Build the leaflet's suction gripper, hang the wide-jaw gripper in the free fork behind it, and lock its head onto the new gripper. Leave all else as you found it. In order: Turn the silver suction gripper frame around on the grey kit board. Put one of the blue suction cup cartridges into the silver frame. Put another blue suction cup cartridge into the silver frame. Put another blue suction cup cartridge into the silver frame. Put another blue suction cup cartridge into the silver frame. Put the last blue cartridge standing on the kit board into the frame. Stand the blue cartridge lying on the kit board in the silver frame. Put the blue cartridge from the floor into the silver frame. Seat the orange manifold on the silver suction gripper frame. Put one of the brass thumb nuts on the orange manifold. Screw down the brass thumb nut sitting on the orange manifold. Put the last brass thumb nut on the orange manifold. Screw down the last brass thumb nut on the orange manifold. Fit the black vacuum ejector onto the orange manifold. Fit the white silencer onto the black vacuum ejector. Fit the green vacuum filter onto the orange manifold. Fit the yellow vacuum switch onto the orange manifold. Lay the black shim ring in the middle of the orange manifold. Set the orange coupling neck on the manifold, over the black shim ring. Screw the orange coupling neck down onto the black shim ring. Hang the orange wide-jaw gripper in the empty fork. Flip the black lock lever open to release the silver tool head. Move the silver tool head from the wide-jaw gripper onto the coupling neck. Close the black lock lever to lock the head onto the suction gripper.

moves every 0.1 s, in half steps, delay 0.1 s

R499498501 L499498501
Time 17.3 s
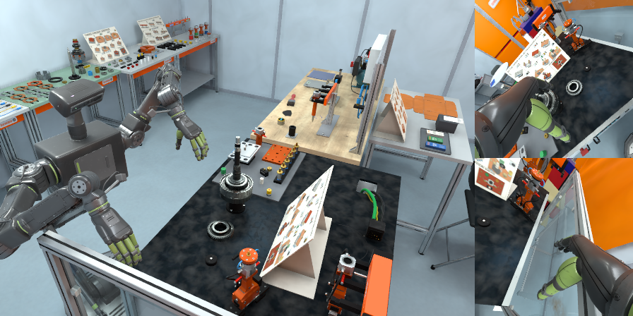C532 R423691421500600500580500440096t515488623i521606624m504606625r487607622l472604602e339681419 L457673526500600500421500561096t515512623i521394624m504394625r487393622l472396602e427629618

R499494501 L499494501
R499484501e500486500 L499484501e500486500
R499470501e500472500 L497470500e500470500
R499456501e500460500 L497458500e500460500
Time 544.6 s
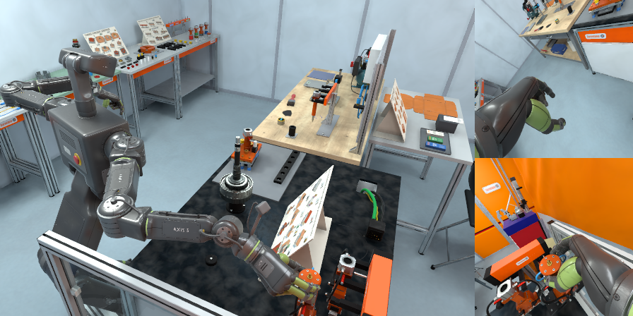C532 R546667380581556518526494404043t513516624i523576625m505572626r490543556l478542551e426652414 L347692648500600500421500439034t515487624i515420625m506457574r490460566l479461560e260648599

L500500503
hold
hold
R497490506
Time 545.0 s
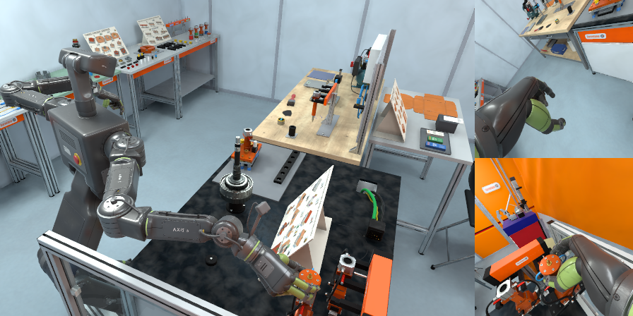C532 R546668379581556518526494404043t514516624i523576625m505571626r490543556l478542551e426652415 L347692647500600500421500439034t515487624i515420625m506457574r490460566l479461560e260648599

hold
hold
hold
hold
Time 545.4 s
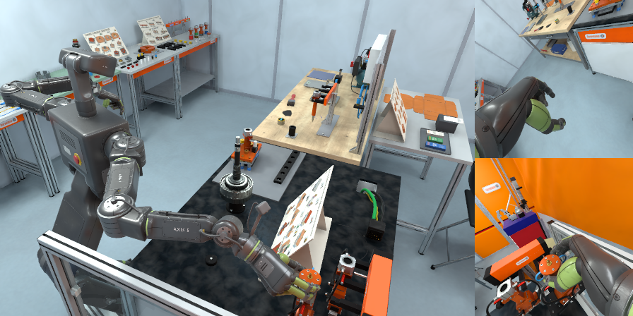C532 R546668380581556518526494404043t514516624i523576625m505571626r490543556l478542551e427652415 L347692648500600500421500439034t515487624i515420625m506457574r490460566l479461560e260648599

hold
hold
hold
hold
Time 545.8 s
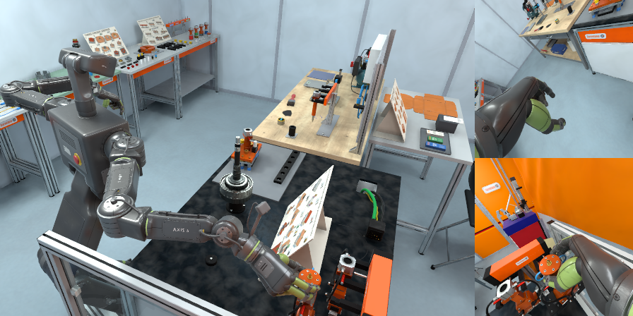C532 R546668379581556518526494404043t514516624i523576625m505571626r490543556l478542551e426652415 L347692648500600500421500439034t515487624i515420625m506457574r490460566l479461560e260648599

hold
hold
hold
hold
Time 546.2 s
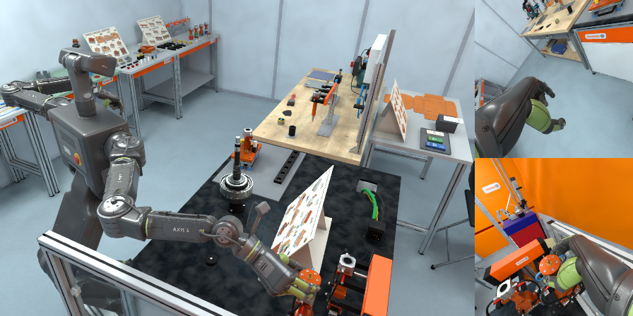C532 R546668379581556518526494404043t514516624i523576625m505571626r490543556l478542551e426652415 L347692648500600500421500439034t515487624i515420625m506457574r490460566l479461560e260648599

hold
hold
hold
R514488495504500501500
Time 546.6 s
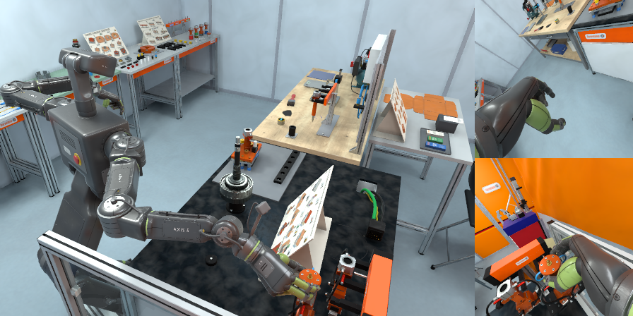C532 R546668380581556518526494404043t514516624i523576625m505571626r490543556l478542551e426652415 L347692648500600500421500439034t515487624i515420625m506457574r490460566l479461560e260648599

R531488486507498502500
R538488485506498500500
R537490486504500499500
R534490486
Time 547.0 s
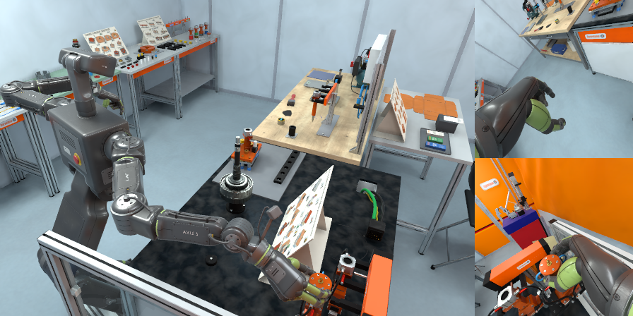C532 R553667376580556522527498404043t514516624i523576625m505571626r490543556l478542551e434651416 L347692648500600500421500439034t515487624i515420625m506457574r490460566l479461560e260648599

R531490486
R530488488
R524488490
R514490497
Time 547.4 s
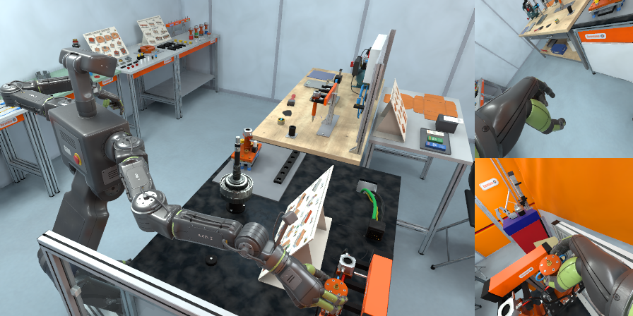C532 R561667372580556522527499404043t513516624i523576625m505571626r490543556l478542551e446652421 L347692648500600500421500439034t515487624i515420625m506457574r490460566l479461560e260648599

hold
hold
hold
hold
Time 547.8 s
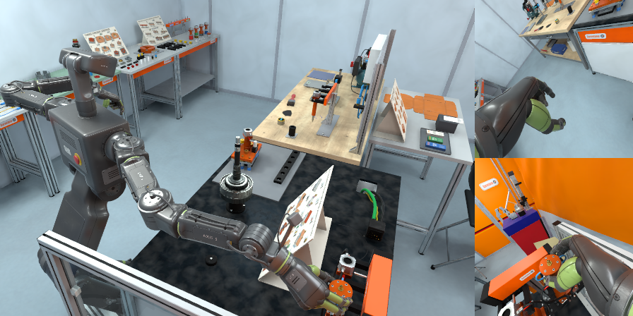C532 R562667372580556522527499404043t514516624i523576625m505571626r490543556l478542551e450652422 L347692648500600500421500439034t515487624i515420625m506457574r490460566l479461560e260648599

hold
hold
hold
hold
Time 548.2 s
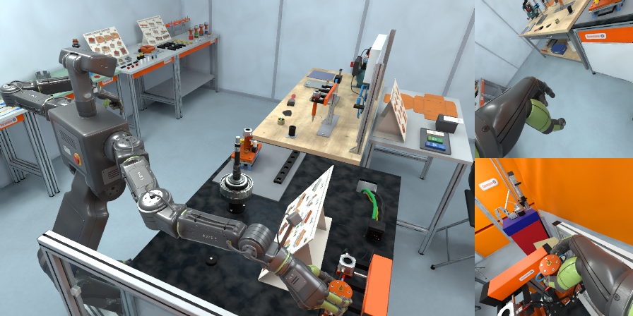C532 R562668371580556522527499404043t514516624i523576625m505571626r490543556l478542551e450652422 L347692648500600500421500439034t515487624i515420625m506457574r490460566l479461560e260648599

hold
hold
R496496507
R496504507
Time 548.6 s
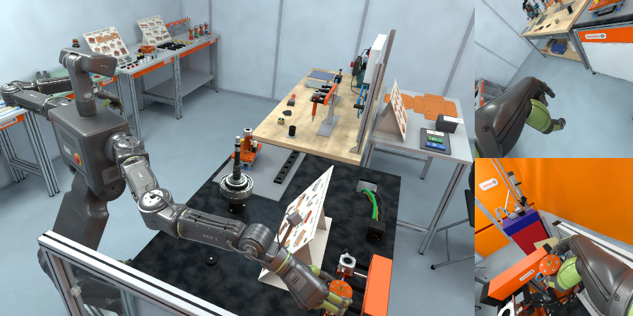C532 R562668372580556522527499404043t514516624i523576625m505571626r490543556l478542551e450652422 L347692648500600500421500439034t515487624i515420625m506457574r490460566l479461560e260648599

R496506507
R497504506
R497502506
R496500507
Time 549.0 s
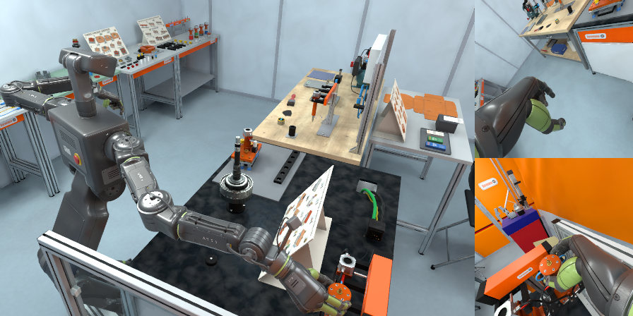C532 R562671372580555522527499404043t514516624i523576625m505571626r490543556l478542551e449653422 L347692648500600500421500439034t515487624i515420625m506457574r490460566l479461560e260648599

R494496506
hold
hold
hold
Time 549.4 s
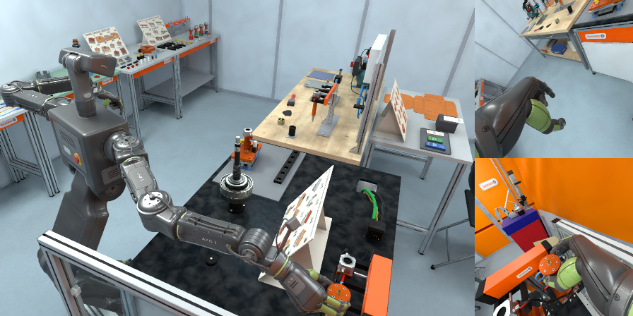C532 R562671372581555521527498404043t514516624i523576625m506571626r490543556l478542551e449654422 L347692648500600500421500439034t515487624i515420625m506457574r490460566l479461560e260648599

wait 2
R497498506
R497500506
hold
R499500504
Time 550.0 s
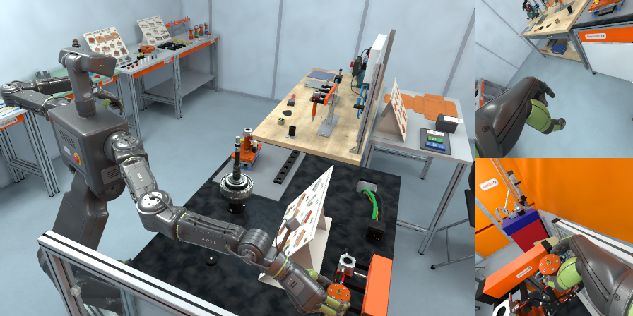C532 R562672372581555521527498404043t515516624i523576625m506571626r490543556l478542551e449654422 L347692648500600500421500439034t515487624i515420625m506457574r490460566l479461560e260648599

hold
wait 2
R497492503500500500500
hold
hold
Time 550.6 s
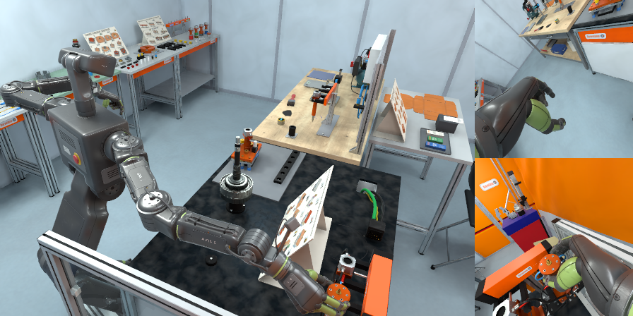C532 R562672372581555521527498404043t515516624i523576625m506571626r490543556l478542551e449654422 L347692648500600500421500439034t515487624i515420625m506457574r490460566l479461560e260648599

hold
hold
R496490504
hold
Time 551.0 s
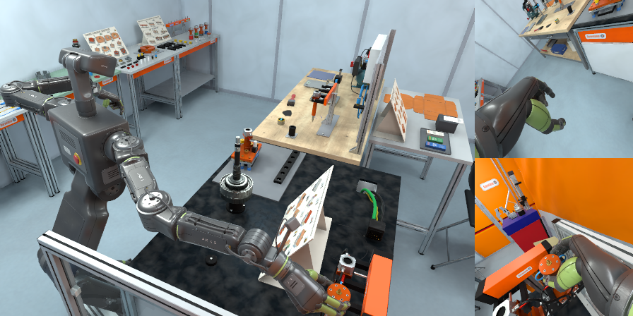C532 R562672372581555521527498404043t515516624i523576625m506571626r490543556l478542551e449654422 L347692648500600500421500439034t515487624i515420625m506457574r490460566l479461560e260648599

hold
hold
R496490504
hold
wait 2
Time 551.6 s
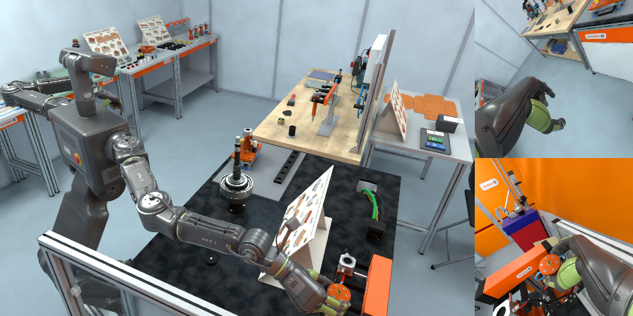C532 R562671372581555521527498404043t514516624i523576625m506571626r490543556l478542551e449654422 L347692648500600500421500439034t515487624i515420625m506457574r490460566l479461560e260648599

R497496506t507542486i498479495m500481492
R497498506500500500500t503520496i499490498m500491497
R499502504t500499500i500501500m500501500
R499504504501502501500t500497500i500503500m500502500
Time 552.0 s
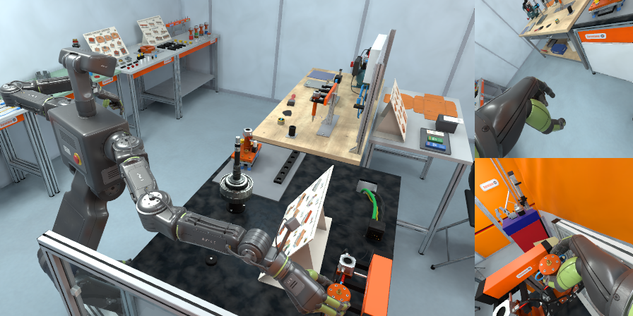C532 R562672372581555521527498404044t515515624i523577625m506572626r490543556l478542551e449654422 L347692648500600500421500439034t515487624i515420625m506457574r490460566l479461560e260648599

Rt500496500i500504500m500504500
R501502504500500503500t500489499i500512500m500514499r500499502l500499501
R503500503t500489499i500514500m500517499r500498506l501498505
Rt500494500i500507500m500511500r500499504l500498504
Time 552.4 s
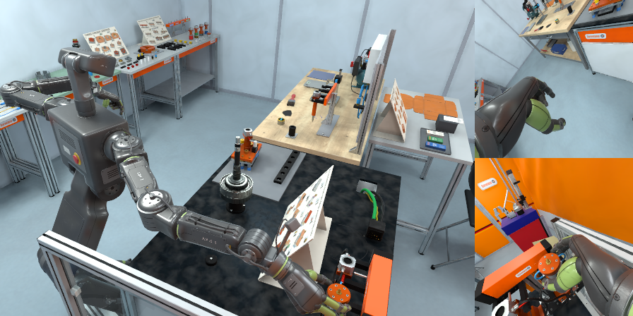C532 R562672372580556521526498404056t515510624i523583625m506578626r490543556l478542551e450654422 L347692648500600500421500439034t515487624i515420625m506457574r490460566l479461560e260648599

Rt501500500i501499500m500503500r500497504l501498506
Rr500498504
R499494504t500502500l501500504
R500494503l500500502
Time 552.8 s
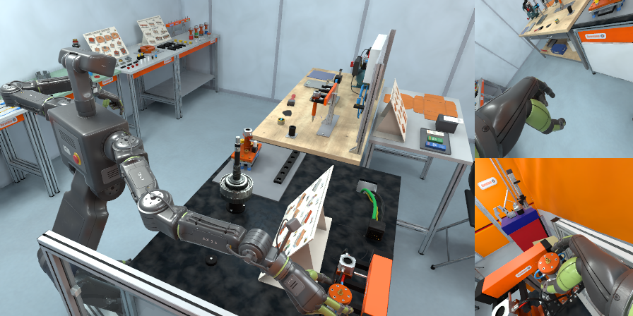C532 R562672372580556521526498404069t515505624i524588625m506589625r490539563l479539558e450654423 L347692648500600500421500439034t515487624i515420625m506457574r490460566l479461560e260648599

R500494503r500500502l500500501
R489486500
R473478495t500504500i500498500m500498500r500501501
R459474495t500506500i500495500m500495500r500501501
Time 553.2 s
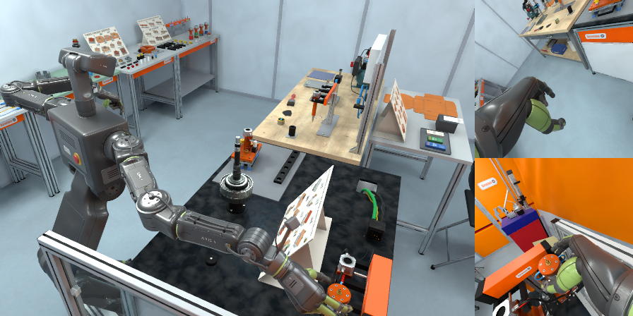C532 R561671372580556521526498404068t515505624i524588625m506589625r490539565l478539559e449654422 L347692648500600500421500439034t515487624i515420625m506457574r490460566l479461560e260648599

R452472497
R459482501489508500500i500499500m500499500
R476494507472516500500t501514499i499494500m500494499r500500498l500500499
R490504515463518499500t500506500i499497500m500497500r500500499l501500500
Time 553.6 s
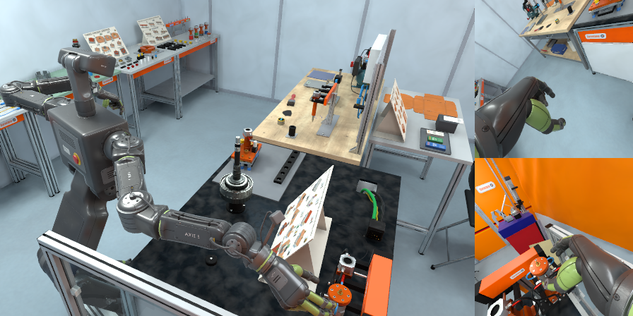C532 R552667370581557514522492403058t515511624i524584625m506585625r490540566l479539559e438651418 L347692648500600500421500439034t515487624i515420625m506457574r490460566l479461560e260648599

R494508520462520498500t500498500i500499500m500499500r500500501
R496510518462520498500r500500501l500500501
R493512515459522498500
R491516517453526498500
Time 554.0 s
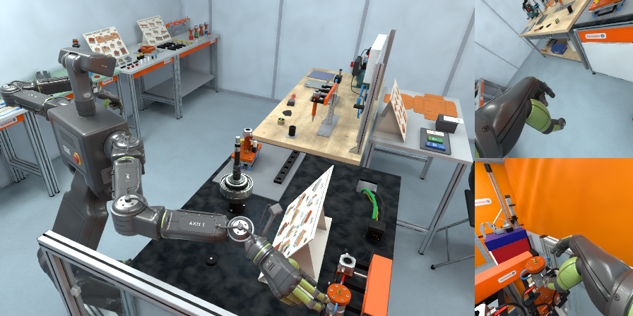C532 R550669372581557485508465407054t515513624i524582625m506582625r490540566l479539560e434653416 L347692648500600500421500439034t515487624i515420625m506457574r490460566l479461560e260648600

R494516523449526496500
R495518524448526498500
R495518524449528499500e544504516
R494518520451528498500
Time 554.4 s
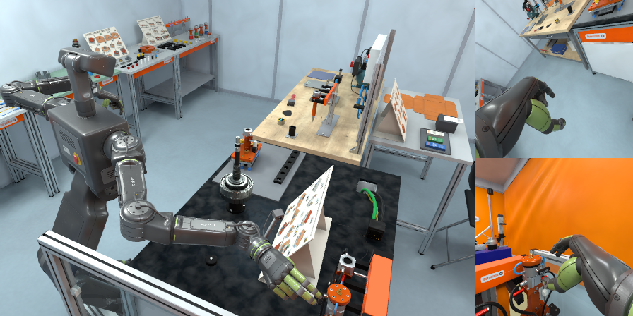C532 R548673375575544451490434426055t515512624i524582625m506583625r490540566l478539560e438659418 L347692648500600500421500439034t515487624i515420625m506457574r490460566l479461560e260648599

R496516515459522498500
R496512513470516498500
R497504508483510500500
hold
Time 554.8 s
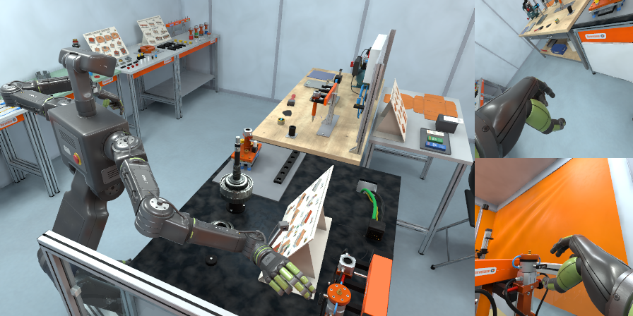C532 R547676377567527431479417448055t515512624i524582625m506583625r490540566l478539560e448659421 L347692648500600500421500439034t515487624i515420625m506457574r490460566l479461560e260648599

R499498501499502501500
hold
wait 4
R501498501
hold
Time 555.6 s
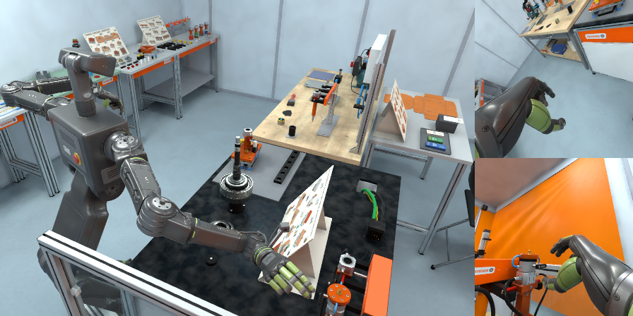C532 R547676377566526429479416450055t515512624i524582625m506583625r490540566l478539560e449659422 L347692648500600500421500439034t515487624i515420625m506457574r490460566l479461560e260648599

R503498503
hold
R500498503
R501498499
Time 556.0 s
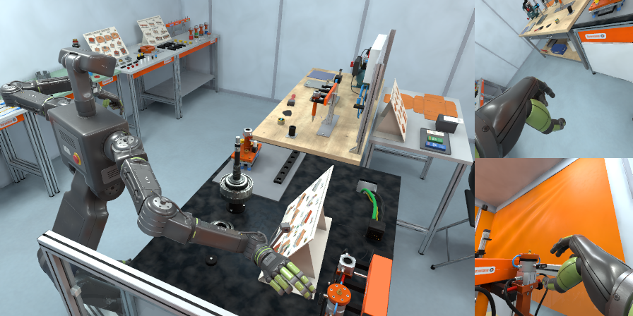C532 R547676377566526429479416450055t515512624i524582625m506583625r490540566l478539560e449659422 L347692648500600500421500439034t515487624i515420625m506457574r490460566l479461560e260648599

R512494486499498499500
R520492475497498497500
R522492473
R519494476
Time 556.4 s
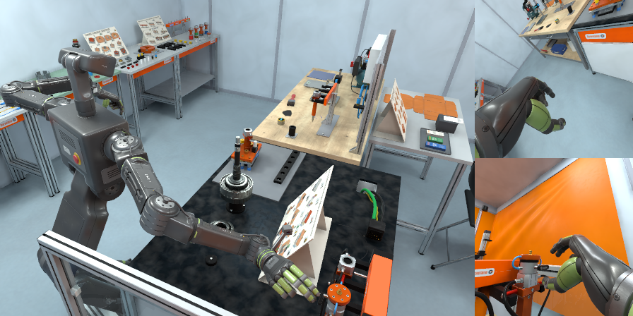C532 R549676373567525430479416450055t515512624i524582625m506583625r490540566l478539560e452659424 L347692648500600500421500439034t515487624i515420625m506457574r490460566l479461560e260648599

R514494480
R509492486
R500486489
R496482493
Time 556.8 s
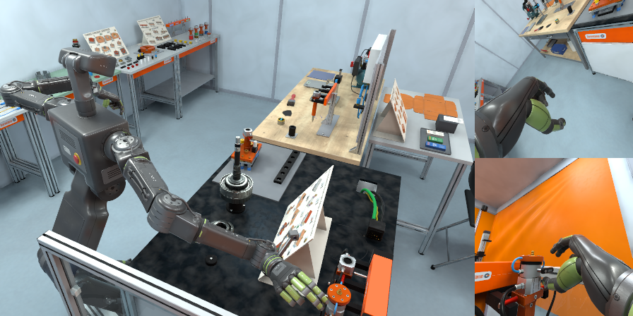C532 R553675369567524430479416451055t515512624i524582625m506583625r490540566l478539560e455659426 L347692648500600500421500439034t515487624i515420625m506457574r490460566l479461560e260648599

R493480496
R493480498
R493478501
R496476504
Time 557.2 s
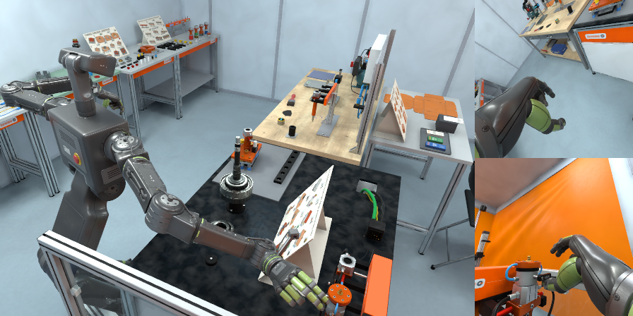C532 R552672367567525430479416450058t515509624i524582625m506583625r490540566l478539560e454659425 L347692648500600500421500439034t515487624i515420625m506457574r490460566l479461560e260648599

R497474508t501504501
R498476510t502505501
R501478513t502505500
R505480514t502505500
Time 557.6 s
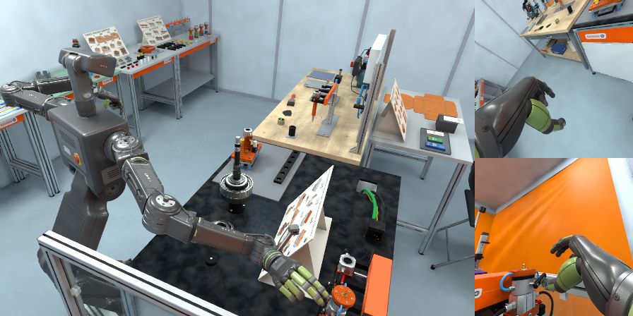C532 R551667367567525430479416451058t514509625i524582625m506583625r490540566l478539560e452658424 L347692648500600500421500439034t515487624i515420625m506457574r490460566l479461560e260648599

R508484517
R508488517t503503500
hold
R501494507
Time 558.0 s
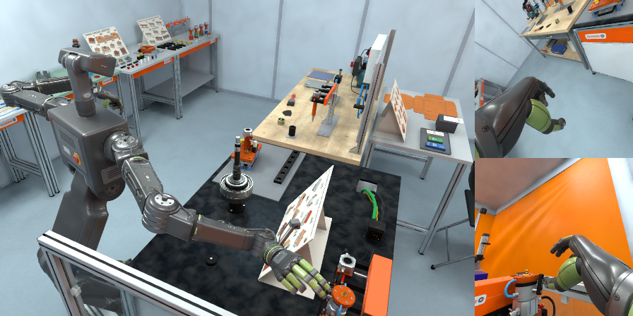C532 R552664370567525430479416451054t514513624i524582625m506583625r490540566l478539560e452657424 L347692648500600500421500439034t515487624i515420625m506457574r490460566l479461560e260648599

Rt502500500
Rt502499500
R496500510504498499500t503492500i500506500m500506500
R480502525517492500500t503490500
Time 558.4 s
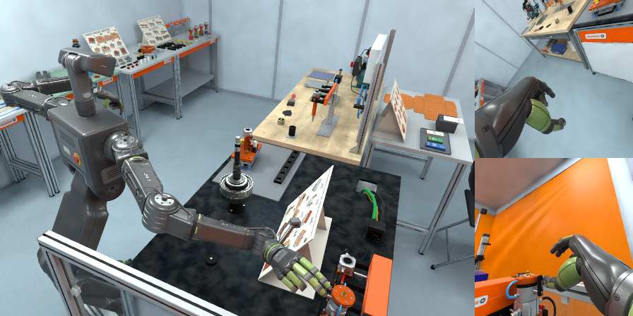C532 R552664370567524430479416451053t515514624i524582625m506583625r490540566l478539560e452657424 L347692648500600500421500439034t515487624i515420625m506457574r490460566l479461560e260648599

R471500534531484500500t503488500
R480492520544476502500t503490500
R493488498552472502500t499497500
R502488484554472504500t498502500
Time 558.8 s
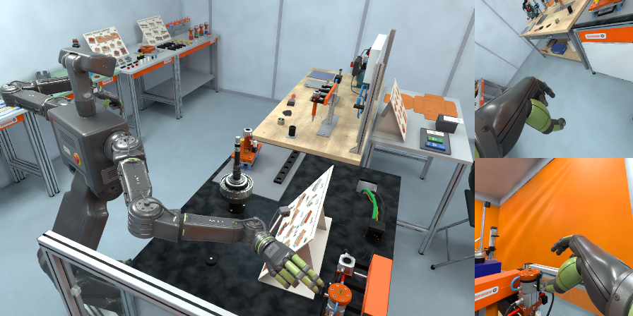C532 R549665375572535440484425436068t517504624i524588625m506588625r490540566l478539560e441658419 L347692648500600500421500439034t515487624i515420625m506457574r490460566l479461560e260648599

R506488480554470504500
R505488479554470504500t499502500
R506486480554472504500e494482497
R506486480552472502500e511498503
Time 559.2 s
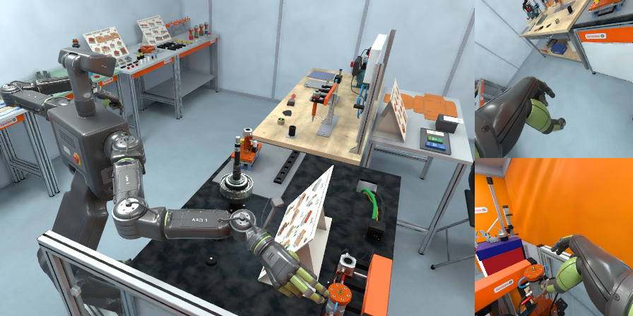C532 R550663372581555481505461408068t516505624i524588625m506588625r490540566l478539560e434655416 L347692648500600500421500439034t515487624i515420625m506457574r490460566l479461560e260648599

R506488483548474501500e531518509
R506490489538478502500e541518513
R506496494527482502500
R503498500513490502500
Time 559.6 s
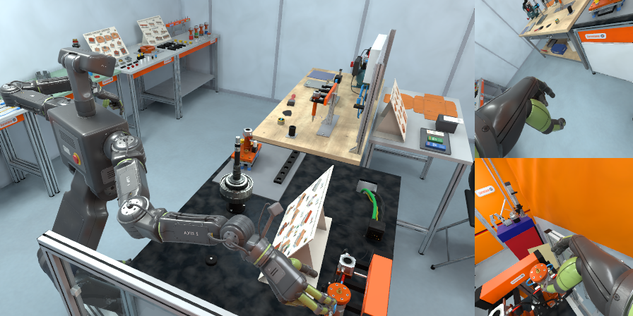C532 R551661369581557516523495403068t515505624i524588625m506588625r490540566l478539560e440657418 L347692648500600500421500439034t515487624i515420625m506457574r490460566l479461560e260648600

R500498503504498501500
hold
hold
hold
